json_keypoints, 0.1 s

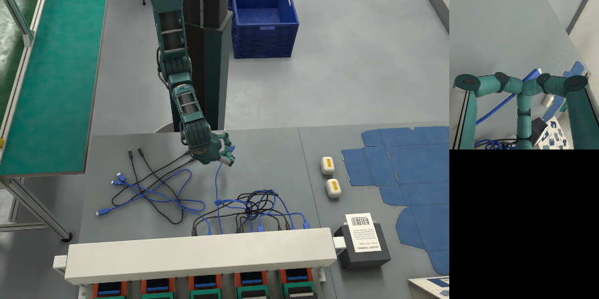R 246 266 72, -50 49 -71, -26 70 67, 1, tips 0 -10 137, 5 3 135, -9 5 137. Base. Camera 838 427 1086, -50 -15 -85, -35 94 4
{"arm": {"points": [306.1, 207.0, 157.9, 248.8, 258.8, 65.5, 243.4, 273.6, 79.5], "thumb": [0.0, -10.0, 137.1], "index": [4.9, 2.9, 134.7], "middle": [-9.3, 5.4, 136.9]}, "base": [0.0, 0.0, 0.000]}

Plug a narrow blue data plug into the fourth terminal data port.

{"arm": {"points": [310.3, 180.2, 165.7, 262.1, 246.4, 77.4, 259.1, 260.1, 91.6], "thumb": [0.0, -3.0, 132.2], "index": [-0.6, -0.7, 130.1], "middle": [-1.4, 0.4, 130.8]}}
